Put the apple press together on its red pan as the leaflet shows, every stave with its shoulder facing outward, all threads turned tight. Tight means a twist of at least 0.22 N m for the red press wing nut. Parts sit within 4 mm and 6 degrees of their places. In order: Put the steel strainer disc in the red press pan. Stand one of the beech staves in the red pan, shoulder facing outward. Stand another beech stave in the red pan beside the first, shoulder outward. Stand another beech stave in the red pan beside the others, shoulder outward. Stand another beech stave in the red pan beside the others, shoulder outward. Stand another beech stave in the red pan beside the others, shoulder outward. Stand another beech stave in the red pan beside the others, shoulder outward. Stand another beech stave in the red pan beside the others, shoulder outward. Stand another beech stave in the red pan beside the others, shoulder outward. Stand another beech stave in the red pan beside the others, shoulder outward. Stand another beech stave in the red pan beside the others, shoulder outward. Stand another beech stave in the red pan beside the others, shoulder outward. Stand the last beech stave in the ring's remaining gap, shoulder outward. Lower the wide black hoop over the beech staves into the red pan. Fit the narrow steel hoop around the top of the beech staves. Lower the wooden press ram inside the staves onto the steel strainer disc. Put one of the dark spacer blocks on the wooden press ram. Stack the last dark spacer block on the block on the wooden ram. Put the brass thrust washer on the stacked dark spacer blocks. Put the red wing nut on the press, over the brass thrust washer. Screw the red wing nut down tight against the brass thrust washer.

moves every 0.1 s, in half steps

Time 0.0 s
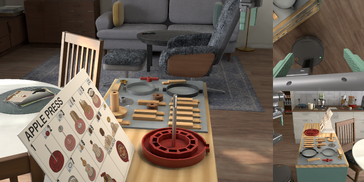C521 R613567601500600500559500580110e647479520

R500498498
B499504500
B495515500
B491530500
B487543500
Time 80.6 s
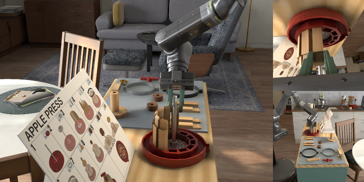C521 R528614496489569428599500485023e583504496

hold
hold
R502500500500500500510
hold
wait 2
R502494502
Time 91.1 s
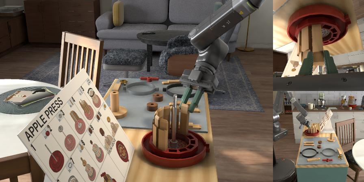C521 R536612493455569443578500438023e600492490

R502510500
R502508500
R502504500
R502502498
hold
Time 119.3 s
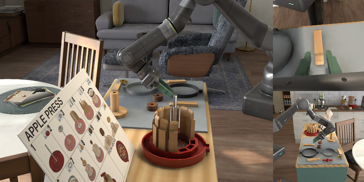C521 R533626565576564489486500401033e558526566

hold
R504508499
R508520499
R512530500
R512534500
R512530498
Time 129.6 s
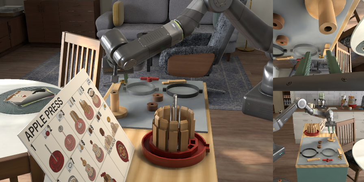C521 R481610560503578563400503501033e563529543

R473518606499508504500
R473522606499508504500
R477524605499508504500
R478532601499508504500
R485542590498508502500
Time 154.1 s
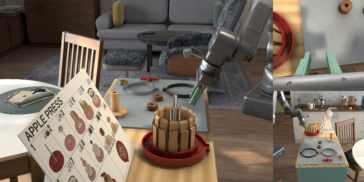C521 R545615522468593520517485597033e612490543

R471510604502506477500
R471510606501506480500
R473510606499504480500
R477510605497504480500
R479510603497504480500
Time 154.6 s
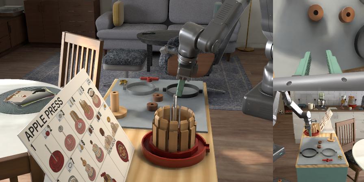C521 R537618550488597519518483597033e601491554

R481510605495502481500
R481510605493500481500
R483510604491500481500
R483510602489500482500
R483512602487500482500
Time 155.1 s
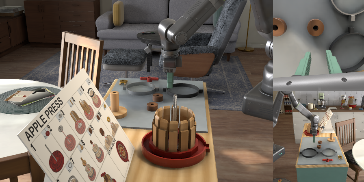C521 R532621578506599511516488598033e590494568

R483512602485500484500
R482512598485500484500
R486510596486500486500
R490514573490500489500
R498520537495500495500
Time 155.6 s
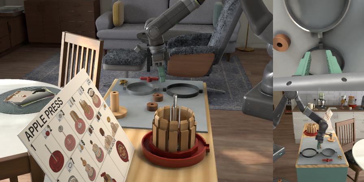C521 R527625603520598497515500599033e578502585

R503518508
hold
R502500500
hold
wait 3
R506498499
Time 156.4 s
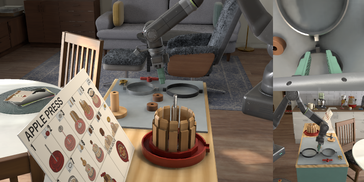C521 R527628604521598497515500599033e576503585

R506498497
hold
hold
R502498502
R502500502500500500491
R500510500
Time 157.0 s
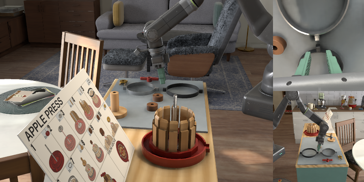C521 R527628604521598497515500599033e576503585

R500522500
R502530500
R504532499
R508530499
R508524499
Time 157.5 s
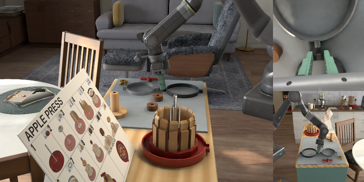C521 R527635604521598497515500599024e572507585

R506514501
hold
hold
hold
R502498500500500500476
hold
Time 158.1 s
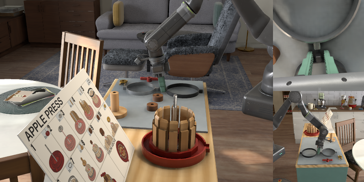C521 R528637604521598497515500599023e571508586

hold
hold
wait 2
R502490500
R502476500
R504460489498504500500
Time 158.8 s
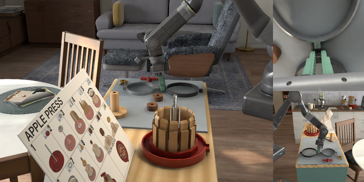C521 R528636604520598497515500599012e572507585

R503444471496514501500
R504438453494526501500
R503442437494532499500
R502448427493536497500
R501450423495536497500
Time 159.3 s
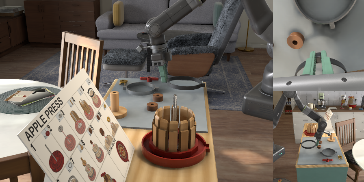C521 R528621590518598488538504592012e582499581

R502450418495536497500
R504450414495536497500
R503450412495536495500
R503448410495536495500
R503446408493536497500
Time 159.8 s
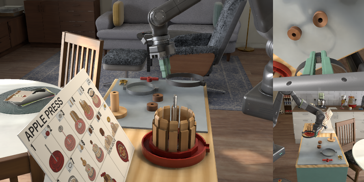C521 R528608567515597480568505574012e591493573

R502444406491536497500
R502442404489536498500
R500442405489536498500
R500444407488536498500
R503448408488534498500
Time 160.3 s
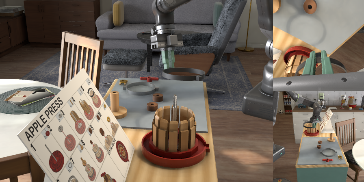C521 R528594541508594468589508546012e602488567

R503456410489534496500
R503462412491536493500
R504472416497536492500
R505480420501534492500
R506492426507534491500
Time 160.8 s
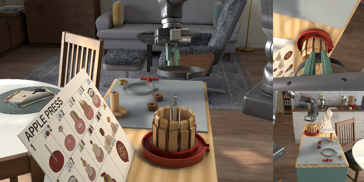C521 R528585517501593463599504514012e607486561

R505504434511534492500
R506518440515530493500
R505528446520528497500
R503538459516522499500
R503542479508510501500
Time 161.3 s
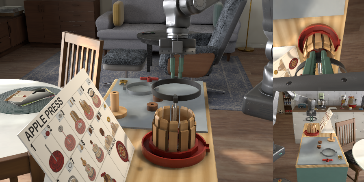C521 R529591502498598478599499486012e605490550

R501544496
R500544502
R502542502
R502536502
R502524502
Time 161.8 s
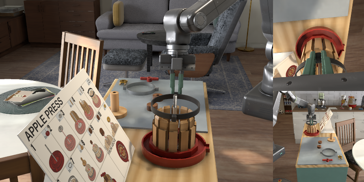C521 R529603501497598480599499485012e601494546

hold
hold
hold
hold
R500508500496502501500
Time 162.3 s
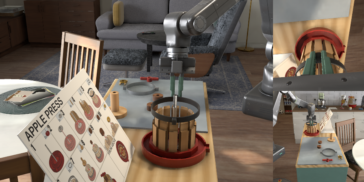C521 R529605501497598479599500485012e600494545

R500520500
R502528500496500503500
R502530500494500503500
R504528501
R502524502
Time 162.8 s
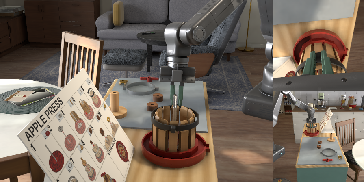C521 R529613501496597477599500485012e598496544

R500524500
R502528502
R502538502
R502546502
R500550502
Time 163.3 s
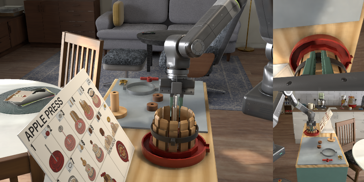C521 R529624501496597477599500485012e593500540

R500548502
R502534502
R502516500
R502504500
hold
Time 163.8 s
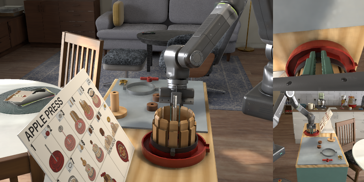C521 R529631501496597477599500485012e590504538

hold
hold
hold
R500498502498500500512
hold
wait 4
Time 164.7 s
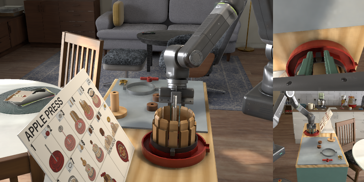C521 R529631501496597476599500485024e589504538

R502492502
R503478506
R502468512
R501462518502498500500
R491466540504486499500
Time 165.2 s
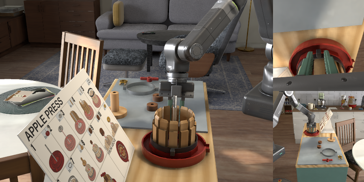C521 R529625503496597476599500485024e592501541

R472482576506468501500
R458494602508456501500
R452500612508450499500
R450502612506450499500
R448504610504454499500
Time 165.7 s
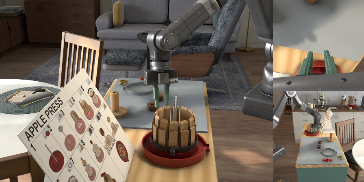C521 R518623528504598482597500524024e584502552

R450502610504456499500
R452500612504456499500
R452500612502458500500
R452500612502458500500
R452498614502458500500
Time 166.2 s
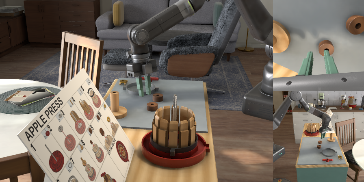C521 R504623558511599487580498560024e572509565

R454498613502458500500
R456500613500456502500
R456498613500454502500
R456498613500452502500
R456500613500450502500
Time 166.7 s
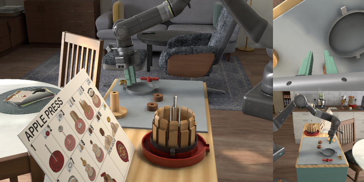C521 R492623589515599493548499588024e562518579

R459502608501450504500
R462506598501454506500
R474512571501466504500
R490520534500484502500
R499518508
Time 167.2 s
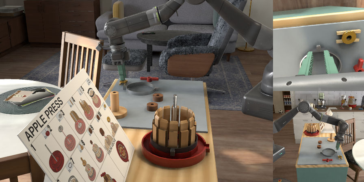C521 R483626611514599498515500599024e555528589

hold
hold
hold
R500510500
R500524500500498500500
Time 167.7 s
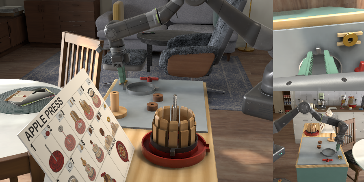C521 R483629611514599498515500599024e555529589

R502532500
R504532499
R506530499
R508526499
R508514499
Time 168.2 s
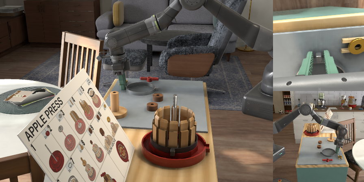C521 R483638610514599498514500599024e553533589

hold
hold
R502496500500500502476
hold
hold
